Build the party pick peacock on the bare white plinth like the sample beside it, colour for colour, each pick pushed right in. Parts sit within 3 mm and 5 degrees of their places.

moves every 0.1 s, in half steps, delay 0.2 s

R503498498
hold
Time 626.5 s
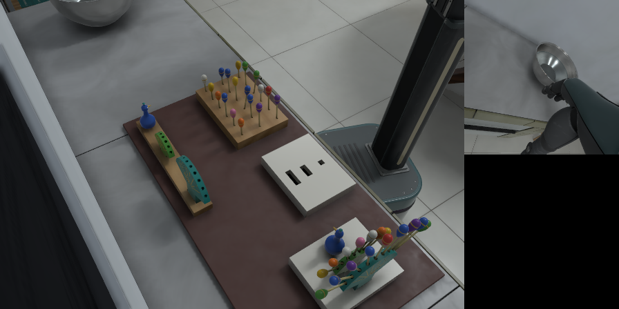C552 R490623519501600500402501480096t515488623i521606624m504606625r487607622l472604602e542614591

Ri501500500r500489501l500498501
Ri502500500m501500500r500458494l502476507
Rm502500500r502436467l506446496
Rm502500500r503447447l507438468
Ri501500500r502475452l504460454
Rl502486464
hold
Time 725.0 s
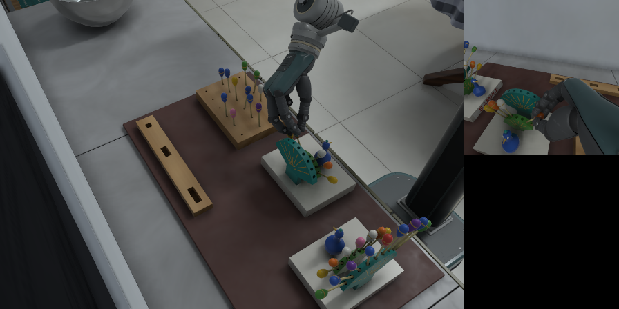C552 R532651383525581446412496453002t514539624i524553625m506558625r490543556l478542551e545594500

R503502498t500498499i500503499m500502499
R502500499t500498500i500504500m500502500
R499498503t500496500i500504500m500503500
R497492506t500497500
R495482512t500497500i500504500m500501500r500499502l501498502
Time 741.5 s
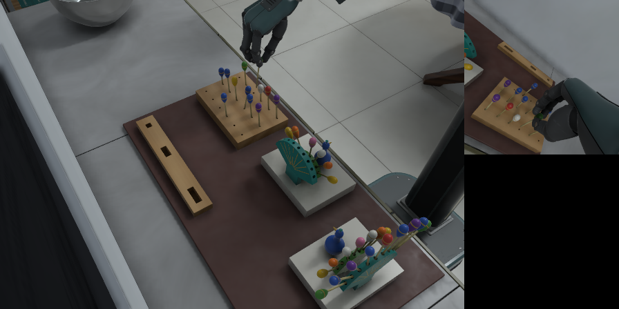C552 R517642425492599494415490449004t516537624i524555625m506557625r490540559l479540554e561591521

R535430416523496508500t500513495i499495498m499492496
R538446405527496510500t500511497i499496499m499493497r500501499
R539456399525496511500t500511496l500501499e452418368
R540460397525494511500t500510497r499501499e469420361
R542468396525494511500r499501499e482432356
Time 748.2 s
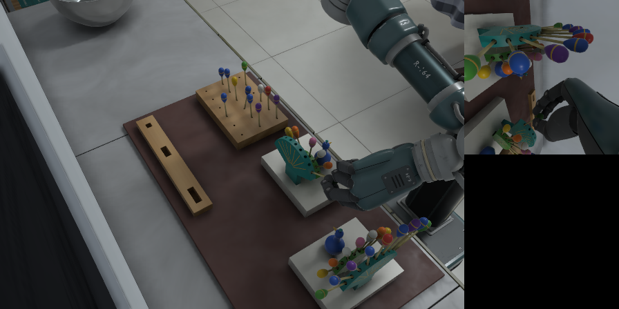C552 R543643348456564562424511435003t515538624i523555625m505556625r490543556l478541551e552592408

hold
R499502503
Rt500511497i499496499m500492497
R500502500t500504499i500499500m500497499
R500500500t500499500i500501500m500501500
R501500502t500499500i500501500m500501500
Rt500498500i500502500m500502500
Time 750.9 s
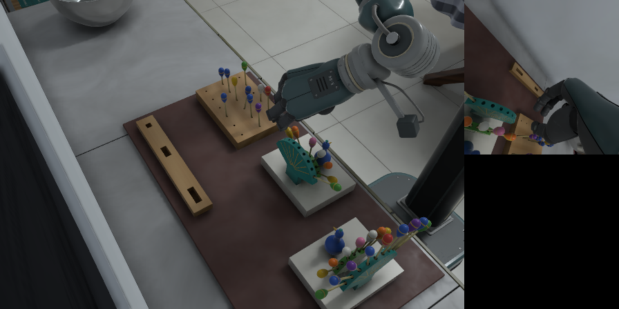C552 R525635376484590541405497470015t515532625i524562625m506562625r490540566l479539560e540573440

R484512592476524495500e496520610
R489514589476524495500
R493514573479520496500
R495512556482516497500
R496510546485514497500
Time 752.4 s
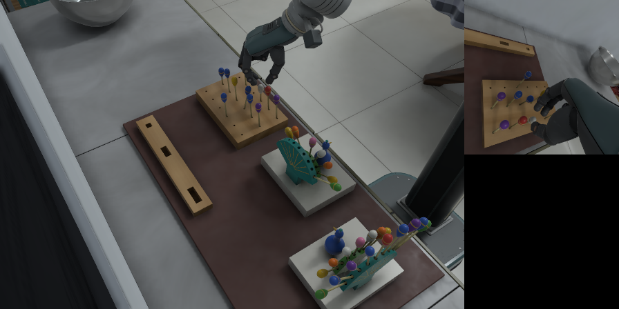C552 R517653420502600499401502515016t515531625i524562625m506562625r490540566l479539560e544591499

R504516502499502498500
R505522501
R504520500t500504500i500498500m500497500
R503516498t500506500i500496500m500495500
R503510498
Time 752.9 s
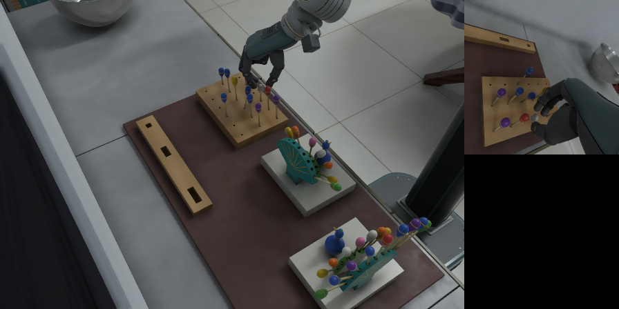C552 R517657421503600498401503516016t515531625i524562625m506562625r490540566l479539560e544592499

R503504498t500505500i500496500m500495500
Ri500495500m500495500
Rt500502499i500499500m500499500
R503500501t501508497i499498499m500498498r500500499l500500499
Rt502515494i499495497m500496496r500500497l500500497
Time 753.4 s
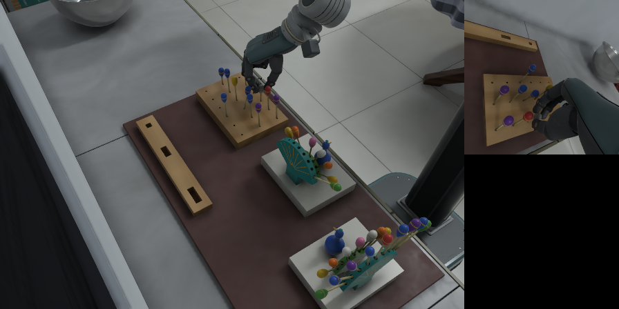C552 R518659421503600498401503516006t515536625i524558626m506556626r490540566l479539560e544593498

R502498499t502518493i498492497m499493496l501500497
R502490499t502516494r500500497
R502482499t501514495i498491497r500500497l501501498
R503472501i498489496m500497499l500500498
R500460500r500500497l500500498
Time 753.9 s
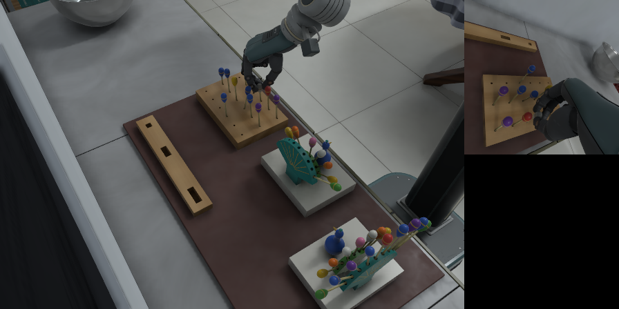C552 R517658421503600498401503516001t515540623i524560626m505553623r490540563l479539557e544593499

R498434501498496501500t502513495r500500497l500500498
R498410497496490500500e515472522
R504400484496486500500i497488496r500501497l500501498e509464508
R510406469494486501500e502466496
R515434462491482500500
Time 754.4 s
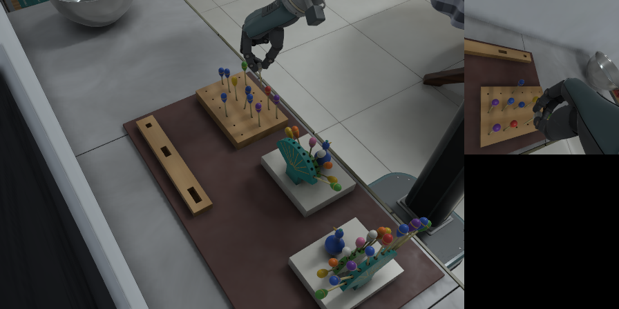C552 R517641420503600496401503511000t514540623i524559625m505553623r490540559l479540554e546589501

R516464463488478500500r500501499l500501499
R515480466488476500500
R516482463487476501500
R524486445485472502500r499501499l500501499
R530492432485468502500
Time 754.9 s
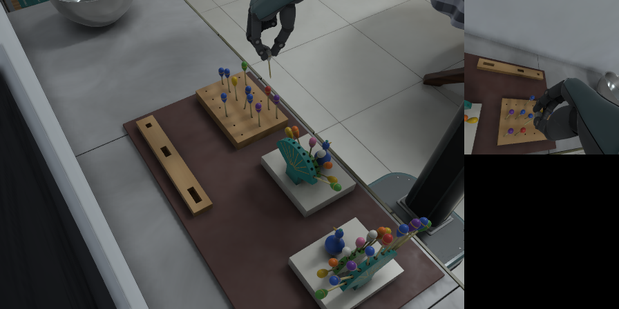C552 R520628410504599488400503491000t514540623i524559626m505553623r490542557l478541552e547584501

R528500436485468502500
R522504450487472501500
R521506460487474501500e500506500
R520510459487476501500
R526532444488480500500t503513496i497487495m501499500r500501500
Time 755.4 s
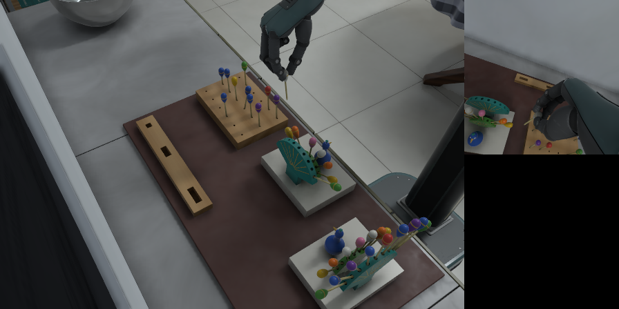C552 R526627395509597476406500465000t514540623i524559626m505553623r490542556l478542551e545585498

R531556434491484500500
R528566445494488501500
R520558466496492500500
R513534486t502513495i498488496
hold
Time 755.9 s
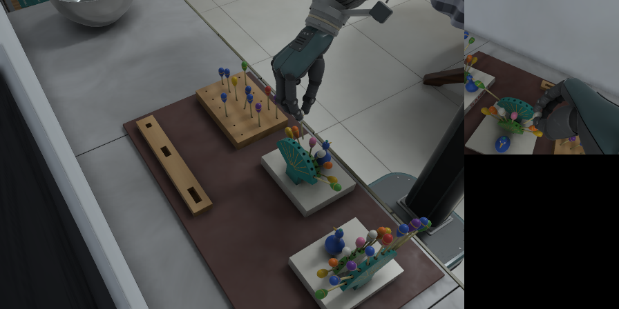C552 R533639381513595470413496450001t515540624i524559626m506553624r490543556l478542551e541590491

Ri498487495
hold
Ri497486494
hold
R503502501497502502500
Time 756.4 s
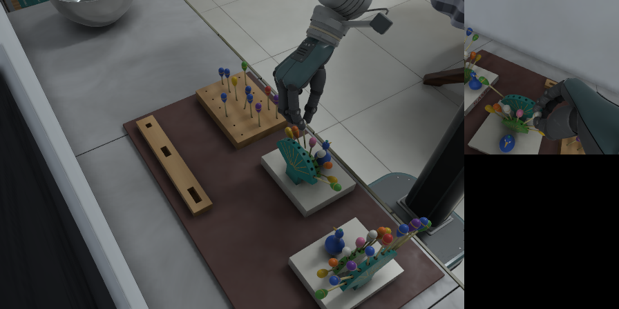C552 R533642380513594469414496450001t515540624i525559626m506553624r490543556l478542551e540592490

R504508502490504503500
R505510501488502502500e507510517
R504506500
R505506497
hold
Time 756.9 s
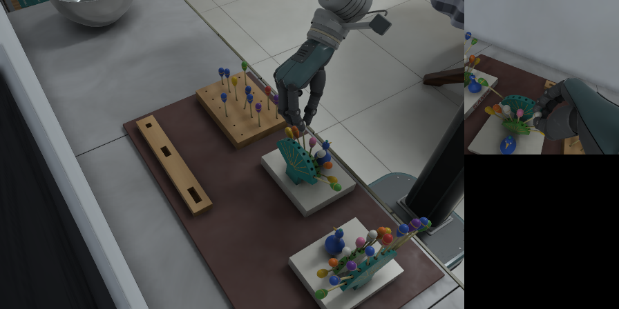C552 R533643380511592463413491452001t515540624i525558625m506553624r490543556l478542551e541594492

R503504498
R503504498
R503504498t504513495m500499500
R505504497
R505506497
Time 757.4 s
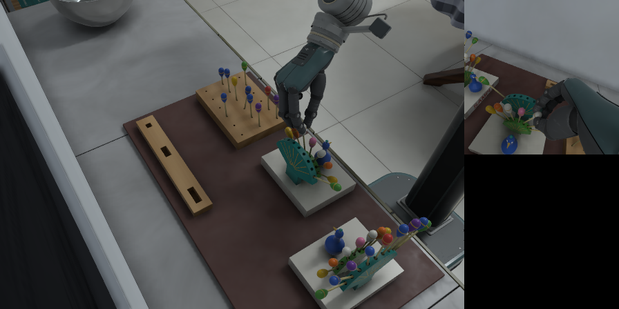C552 R534645380511592463413491452000t515540624i525558625m506553624r490543556l478542551e541595491

hold
R503508498
hold
R505508497m500501501
hold
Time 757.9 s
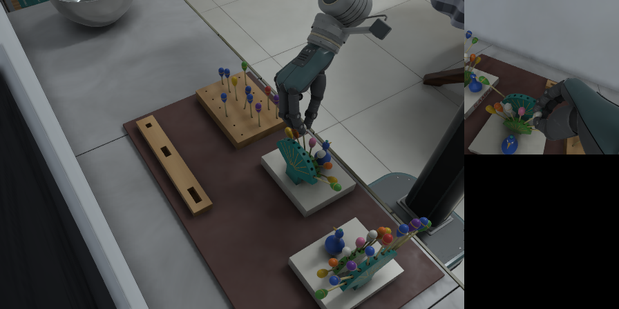C552 R534645380511592463413491452000t515540624i525558625m506553624r490543556l478542551e541595491

R505510497
hold
R505510497
hold
hold
R506508499501502502500
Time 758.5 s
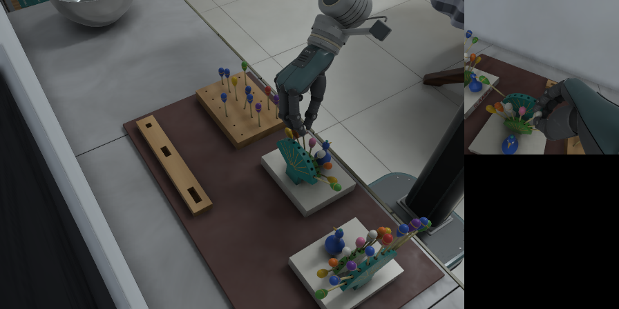C552 R534646380511592463413491452000t515541623i525559625m506553625r490543556l478542551e541595491

R508506498502502503500
R508506498t504512496m500499500
hold
R506508499
hold
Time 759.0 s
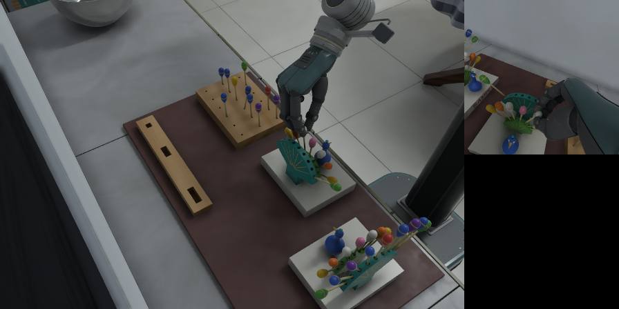C552 R534646379509593463413490453000t515541623i525559625m506553625r490543556l478542551e540596490

R505510497
hold
R505510497
hold
hold
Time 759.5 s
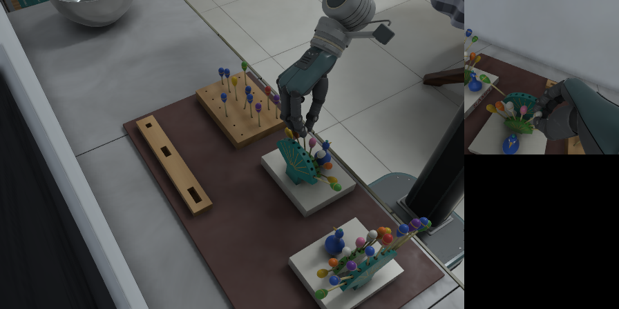C552 R534646379509593463413490453000t515541624i525559625m506553625r490543556l478542551e540596490

hold
R504508500501498497500
hold
R503508498502500499500
hold
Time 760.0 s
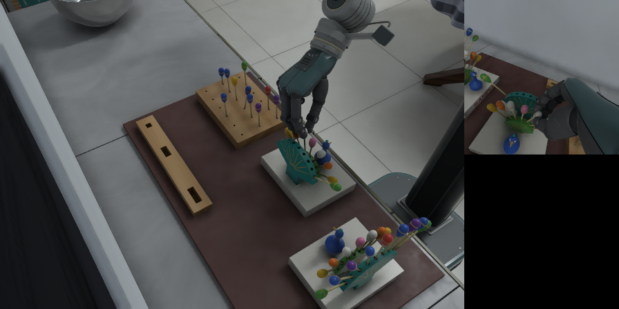C552 R535647379510592463413490452000t515540624i525559625m506553625r490543556l478542551e540596490

hold
R503508498
R503508498
R506508499
hold
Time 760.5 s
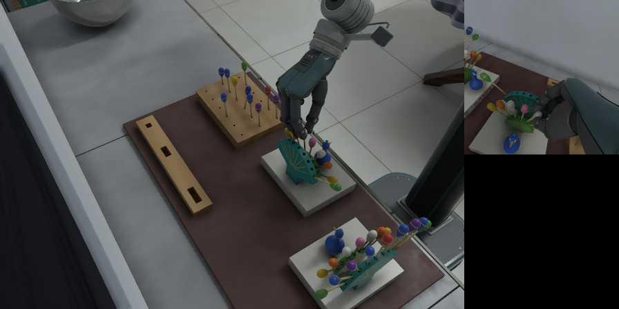C552 R535648379510593464413491452000t515540624i525559625m506553625r490543556l478542551e540596490

hold
R503506498
R503506498
R505508497
hold
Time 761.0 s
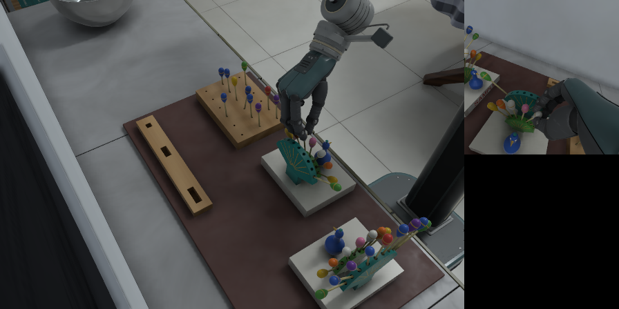C552 R535648379510593464413491452000t515540624i525559625m506553625r490543556l478542551e540596490

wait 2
Rt503506498i498493498
R504504500t501500500i500499500
Rt500499500i500501500m500501500
R503504498t500498500i500501500m500502500
Ri500502499m500503500
R502500499t500498499i500502499m500504500
